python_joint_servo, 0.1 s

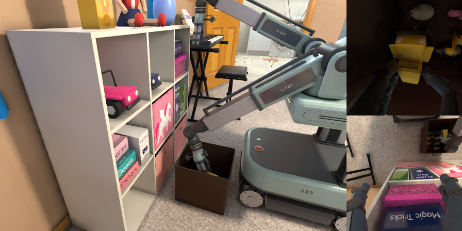R joints -3 114 209 0 -114 -87, 622 -138 786, 0 0 -100, 0 100 0, 126, tips 0 -75 146, 12 74 147, -12 74 147. L joints 4 53 221 -17 -82 88, 442 269 179, -48 26 -84, -14 -97 -22, 35, tips 0 38 146, 12 -15 156, -12 -14 156. Torso joints 262. Camera 340 1044 897, 31 -84 -44, -94 -35 0
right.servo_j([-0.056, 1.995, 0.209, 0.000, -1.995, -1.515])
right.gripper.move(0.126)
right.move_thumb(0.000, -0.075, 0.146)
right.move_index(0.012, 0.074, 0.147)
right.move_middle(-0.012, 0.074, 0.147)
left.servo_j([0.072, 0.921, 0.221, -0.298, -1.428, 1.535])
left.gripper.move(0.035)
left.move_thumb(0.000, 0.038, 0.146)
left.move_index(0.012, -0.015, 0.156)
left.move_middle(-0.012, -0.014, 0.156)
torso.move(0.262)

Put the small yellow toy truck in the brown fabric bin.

right.servo_j([-0.056, 1.996, 0.209, 0.000, -1.996, -1.515])
left.servo_j([0.072, 0.922, 0.221, -0.297, -1.429, 1.534])
left.gripper.move(0.020)
left.move_thumb(0.000, 0.030, 0.145)
left.move_index(0.012, -0.010, 0.155)
left.move_middle(-0.012, -0.008, 0.155)
torso.move(0.235)
